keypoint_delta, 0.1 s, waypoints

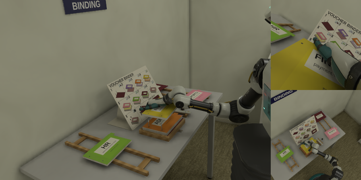R 22 630 1193, -40 92 -1, -84 -36 41, 0, tips 63 97 78, 22 45 70, 5 45 66, -12 45 61, -29 47 58. Base. Camera 696, -3 36 93, 100 9 0

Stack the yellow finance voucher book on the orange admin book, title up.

R498505500503501499502501499t502499502i500501497m500501496r500501497l500501501 B500500500
